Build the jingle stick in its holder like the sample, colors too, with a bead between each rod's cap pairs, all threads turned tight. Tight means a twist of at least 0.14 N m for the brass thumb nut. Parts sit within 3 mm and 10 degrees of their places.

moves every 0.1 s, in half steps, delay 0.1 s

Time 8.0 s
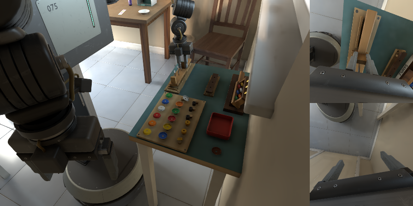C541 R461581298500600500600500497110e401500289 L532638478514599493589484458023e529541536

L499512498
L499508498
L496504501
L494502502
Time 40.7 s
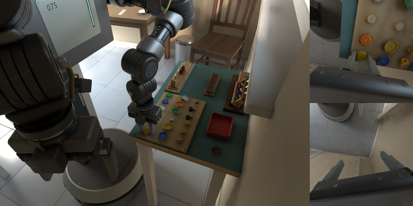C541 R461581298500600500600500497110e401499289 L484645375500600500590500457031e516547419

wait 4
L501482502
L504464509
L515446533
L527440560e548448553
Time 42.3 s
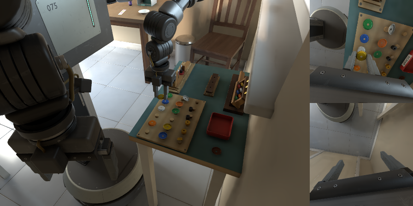C541 R461581298500600500600500497110e401499289 L502630415500600500590500457031e539534458

L549490614e526484631
L549490614
L549490612
L550490611
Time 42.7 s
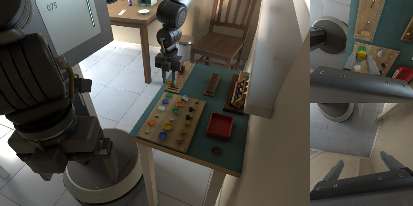C541 R461581298500600500600500497110e401499289 L512628436500600500590500457031e543532485

L550490611500498500500
L550490611e473494643
L547496608
L544502599
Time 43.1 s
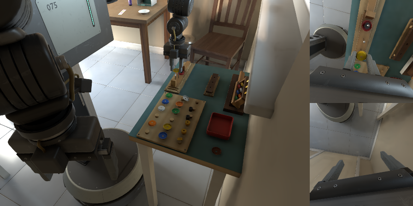C541 R461581298500600500600500497110e401499289 L522626458500600499591500458031e539531513

L533512575
L522518547
L510516520
L502508506
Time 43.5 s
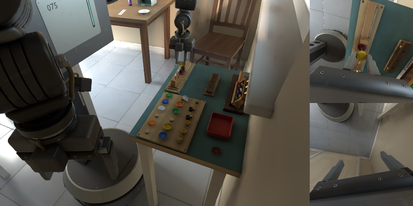C541 R461581298500600500600500497110e401499289 L528629471500600499591500458031e534534526

hold
hold
hold
hold
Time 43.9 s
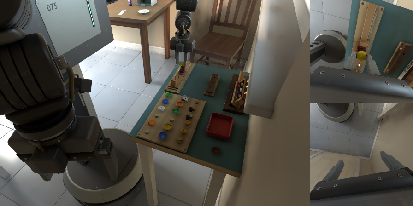C541 R461581298500600500600500497110e401499289 L528629471500600500591500458031e534534526

L501500497
L501502497
L501508497
L500510500
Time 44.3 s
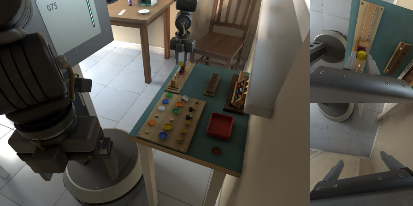C541 R461581298500600500600500497110e401499289 L528630471500600500591500458031e534535525

L500512500
L498512501
L498512501
L500512500
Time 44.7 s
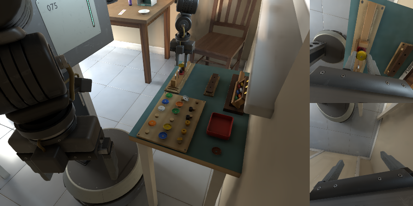C541 R461581298500600500600500497110e401499289 L528632471500600500591500458031e534536525

L500512500
L500512500
L500512500
L500512500
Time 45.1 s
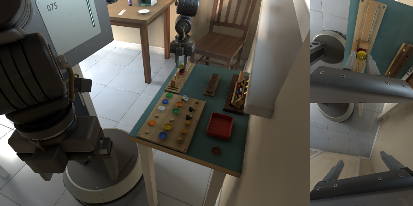C541 R461581298500600500600500497110e401499289 L528634471500600500591500458031e535537525

L500510500
L500510500
L500512500
L500512500
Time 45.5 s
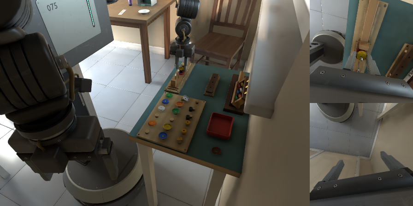C541 R461581298500600500600500497110e401499289 L528636471500600500591500458031e535539524

L500512500
L500508500500500500512
hold
L500502500
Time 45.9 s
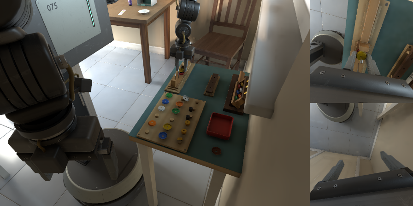C541 R461581298500600500600500497110e401499289 L528639471500600500591500458031e535540524

hold
hold
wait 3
L500484500e500482496
L499466496e499474498
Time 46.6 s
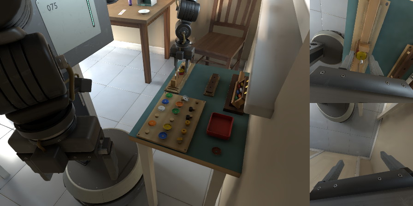C541 R461581298500600500600500497110e401499289 L528639471500600500591500458043e535540524

L495444481e503464486
L489436459e511458462
L481450428
L474472403
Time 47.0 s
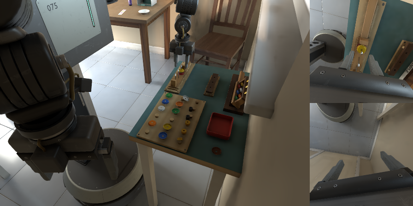C541 R461581298500600500600500497110e401499289 L527628466500600500591500458043e537532517

L471494389
L472504386
L472508386
L470510387e508500367
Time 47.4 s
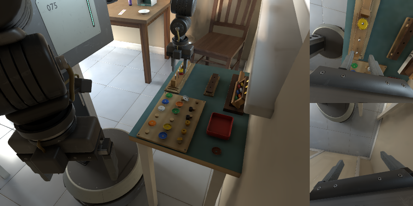C541 R461581297500600500600500497110e401499289 L521627445500600500591500458043e543532492

L470510387
L470510387
L470508387
L472508386
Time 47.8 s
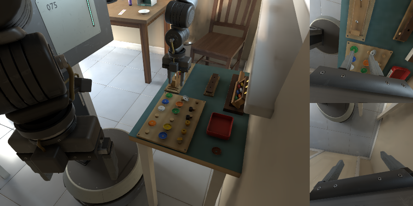C541 R461581298500600500600500497110e402499289 L516629426500600500591500458043e542532473

L473508388
L471510389
L470510387499502498500e461508395
L471514389e452508394
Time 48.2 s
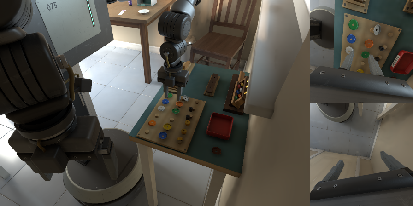C541 R461581298500600500600500497110e401499289 L510631401500600500591500458043e535535447

L474518397
L476524408
L484528435
L492530462
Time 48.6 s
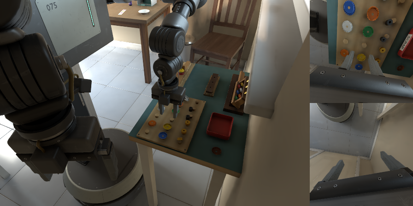C541 R461581297500600500600500497110e401499289 L505635382500600501590500457043e526539431

L499520485
L500508496
hold
hold
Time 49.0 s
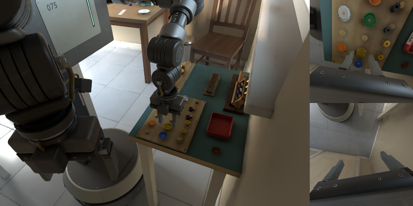C541 R461581298500600500600500497110e401499289 L504638379500600500590500457043e525541429

L499510503
L501520502
L501528502
L500526500
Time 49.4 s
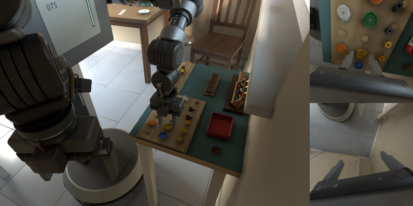C541 R461581298500600500600500497110e401499289 L504641379500600500590500457043e525544429

L500518500
hold
hold
L498498501500500500460
L498498501500500500460
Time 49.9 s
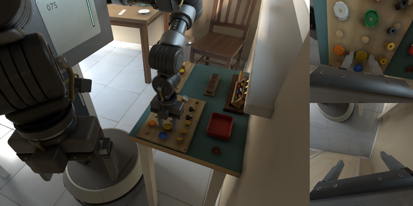C541 R461581298500600500600500497110e401499289 L504643379500600500590500457043e524545428

L500500500500500500460
L500500500500500500462
hold
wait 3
L501484504
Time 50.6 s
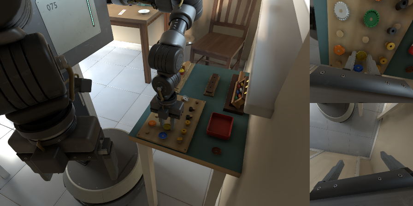C541 R461581298500600500600500497110e401499289 L504643379500600500590500457031e524545428

L503466514
L510448539
L518446570e541450564
L526454597
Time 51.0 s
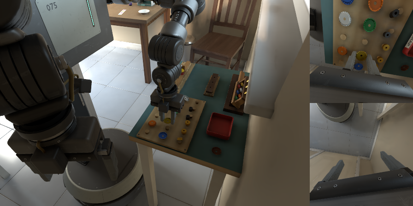C541 R461581297500600500600500497110e401499289 L506635385501600500590499457031e529539435

L528470614
L530482619501498502500
L530486619
L530488619e535482615
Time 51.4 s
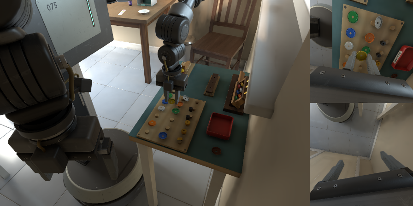C541 R461581298500600500600500497110e401499289 L512630408500600499591500458031e538535455

L529490622
L529490622
L529490622
L530488619
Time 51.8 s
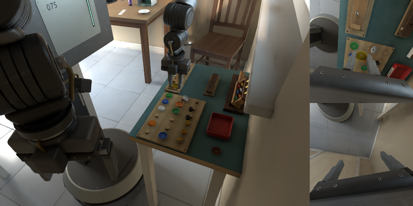C541 R461581298500600500600500497110e401499289 L517628431500600499591500458031e543532479

L531488621e494486631
L531490621
L530490619
L527494616
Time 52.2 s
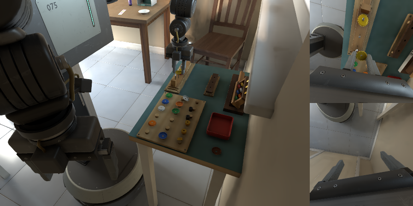C541 R461581298500600500600500497110e401499289 L523627451500600499591500458031e542530499

L525500606
L520512580
L513520551
L507516523
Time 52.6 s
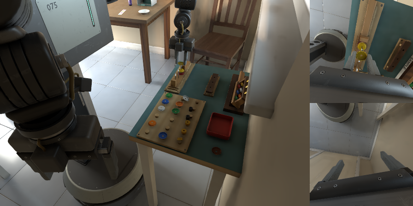C541 R461581298500600500600500497110e401499289 L527628470500600499591500458031e534533525

hold
hold
hold
hold
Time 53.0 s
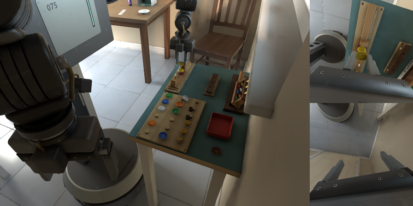C541 R461581298500600500600500497110e401499289 L528629471500600500591500458031e534534526

L500500500
L502502499
L502504499
L500508500
L498510501
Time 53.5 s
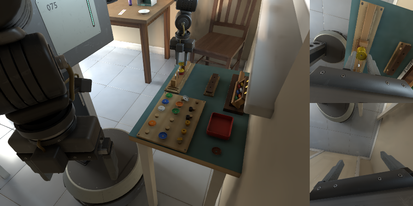C541 R461581298500600500600500497110e401499289 L528630471500600500591500458031e534535525

L498512501
L500512500
L500512500
L500510500
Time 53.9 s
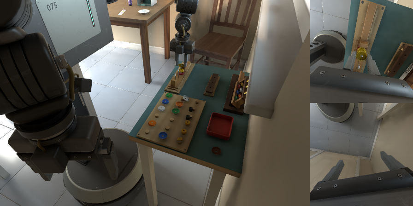C541 R461581298500600500600500497110e401499289 L528632471500600500591500458031e534536525

L500510500
L500512500
L500500500
hold
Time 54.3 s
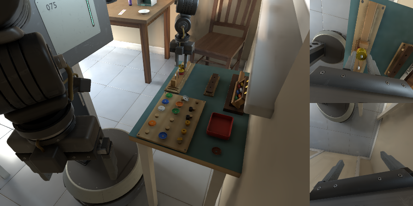C541 R460581298500600500600500497110e402499289 L528632471501600500591499458031e535536525

hold
hold
hold
hold
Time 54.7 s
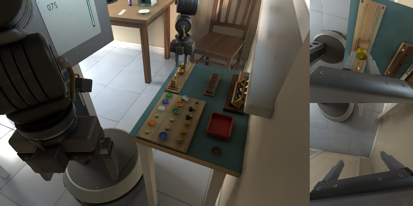C541 R461581298500600500600500497110e401499289 L528632471500600500591500458031e535537525

hold
L500504500
L500510500
L498512501
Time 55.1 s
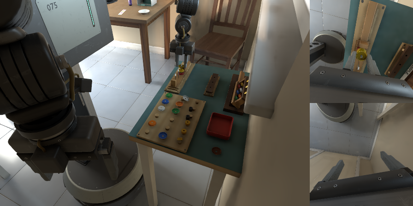C541 R461581298500600500600500497110e401499289 L528633471500600500591500458031e535537525

L500514500
L500512500
L500512500
L498512501
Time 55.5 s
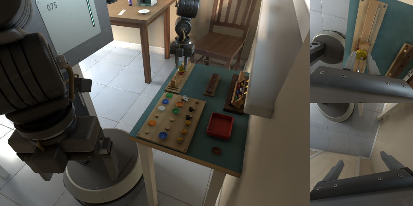C541 R461581298500600500600500497110e401499289 L528636471500600500591500458031e535539525

hold
hold
hold
L500500500500500500512
hold
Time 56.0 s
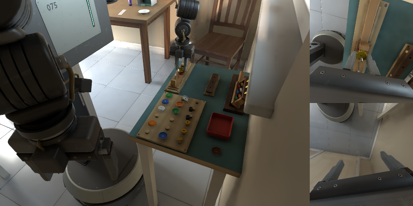C541 R461581298500600500600500497110e401499289 L528637471500600500591500458031e535539524

hold
hold
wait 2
L500484500
L499468496
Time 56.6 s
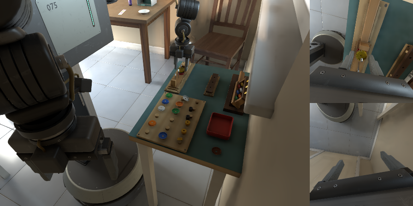C541 R461581298500600500600500497110e401499289 L528637471500600500591500458043e535539525

L490452478
L479448455
L467460425
L460480406e535476384
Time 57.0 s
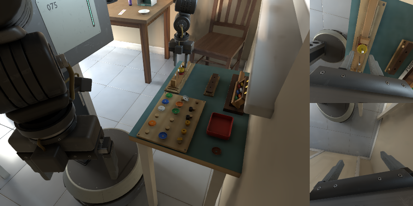C541 R461581298500600500600500497110e401499289 L526629467500600500591500458043e536535521

L456500395e535490365
L454508395e526494360
L454510395e517504363
L455510397
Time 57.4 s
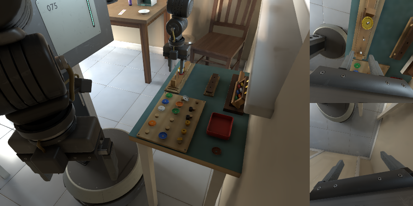C541 R461581297500600500600500497110e401499289 L518627448500600500591500458043e542532497

L455514397
L456518399
L461528412
L468536427
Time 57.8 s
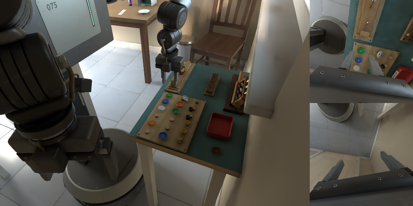C541 R461581298500600500600500497110e402499289 L509630429500600500591500458043e542534472

L481540454
L491536476
L498524494
hold
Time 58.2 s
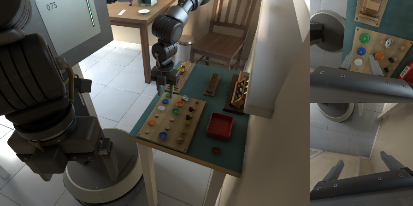C541 R461581297500600500600500497110e401499289 L505637418500600500591500458043e540541459

hold
hold
L500510500e499502496
L500524500500502500500
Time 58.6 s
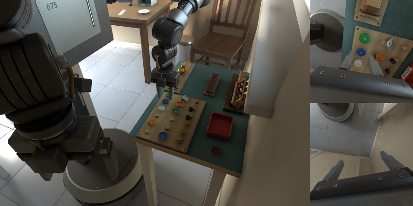C541 R461581298500600500600500497110e401499289 L504638418500600500591500458043e540542459

L500532500
L500532500
L500522500
hold
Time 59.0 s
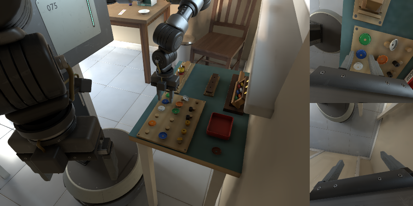C541 R461581298500600500600500497110e401499289 L505644418500600500590500457043e539547458

hold
L500498500500500500460
L500498500500500500460
L500500500500500500460
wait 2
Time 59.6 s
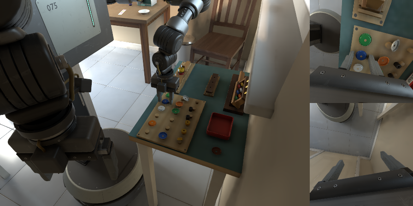C541 R461581298500600500600500497110e401499289 L504645418500600500590500457043e539547458

L500500500500500500460
hold
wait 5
L500484500
L501466504
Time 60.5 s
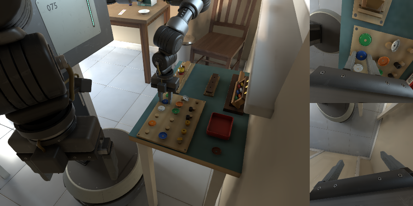C541 R461581298500600500600500497110e401499289 L504645418500600500590500457031e539546458

L505442513
L511428528
L522430554
L534446579e514450593
